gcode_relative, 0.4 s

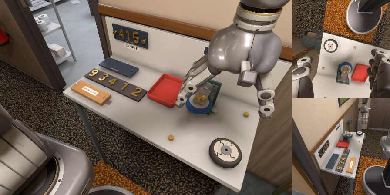R 343 -358 293, 0 0 -100, 0 100 0, 152, tips 0 -92 176, 30 90 178, 0 90 178, -30 90 178. Base. Camera 26 -304 597, 64 27 -72, 35 -93 -4

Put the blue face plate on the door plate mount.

G91 G1 X17.0 Y28.1 Z-11.2 A0.1 B0.0 C-2.2 S133.9
M100 (thumb) 0.0 13.4 -0.2
M100 (index) 0.0 -13.7 -0.3
M100 (middle) 0.0 -13.7 -0.3
M100 (ring) 0.0 -13.7 -0.3
